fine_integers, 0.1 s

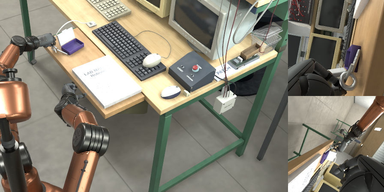R 397 343 107, 88 24 -42, -24 97 5, 35, tips 13 6 105, 13 72 105, 5 37 62, -8 34 55. L 493 752 33, 56 38 -74, -83 26 -49, 0, tips 12 -34 105, 14 -42 105, 5 -38 53, -8 -36 47. Camera -230 -808 1399, 46 54 -71, 80 -59 8
39676,34267,10709,-2159,19950,2025,3528,1252,636,10487,1273,7190,10549,549,3657,6227,-839,3377,5536,49312,75188,3278,-15651,18201,-1003,0,1223,-3406,10464,1407,-4230,10527,537,-3771,5281,-826,-3598,4694

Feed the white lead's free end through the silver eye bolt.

39674,34261,10711,-2164,19947,2019,3526,1259,617,10486,1276,7208,10549,470,3659,6276,-843,3414,5482,49439,74368,3021,-14812,18969,-452,0,1446,-4973,9862,1720,-2645,9833,539,-3749,5303,-821,-3523,4761
